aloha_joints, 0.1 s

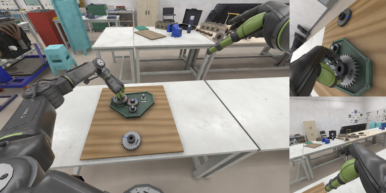R joints 97 38 -52 126 46 -92 108, 478 -67 480, 57 58 -58, 82 -41 39, 96, tips 15 -12 123, 21 106 124, 4 106 125, -13 107 122, -28 104 102. L joints 74 51 -75 55 120 -90 -123, 532 343 81, 26 -14 -96, 49 87 0, 30, tips 14 -22 124, 24 -68 126, 6 -66 126, -10 -43 56, -22 -42 51. Torso joints 392. Base. Camera 103 29 565, 68 23 -69, 32 -95 0
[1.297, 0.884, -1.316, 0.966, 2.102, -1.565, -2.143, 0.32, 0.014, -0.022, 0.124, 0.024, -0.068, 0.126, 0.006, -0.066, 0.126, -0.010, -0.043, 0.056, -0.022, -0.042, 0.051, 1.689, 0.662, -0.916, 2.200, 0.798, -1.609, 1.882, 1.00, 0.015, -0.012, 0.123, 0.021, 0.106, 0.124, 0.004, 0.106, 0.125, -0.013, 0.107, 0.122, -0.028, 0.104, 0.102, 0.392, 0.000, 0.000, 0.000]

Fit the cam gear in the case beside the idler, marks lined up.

[1.291, 0.883, -1.314, 0.968, 2.099, -1.560, -2.144, 0.16, 0.019, -0.058, 0.111, 0.021, -0.047, 0.118, 0.005, -0.050, 0.119, -0.011, -0.042, 0.056, -0.021, -0.042, 0.051, 1.689, 0.663, -0.916, 2.201, 0.798, -1.609, 1.882, 1.00, 0.015, -0.012, 0.123, 0.021, 0.106, 0.124, 0.004, 0.106, 0.125, -0.013, 0.107, 0.122, -0.028, 0.104, 0.102, 0.392, 0.000, 0.000, 0.000]
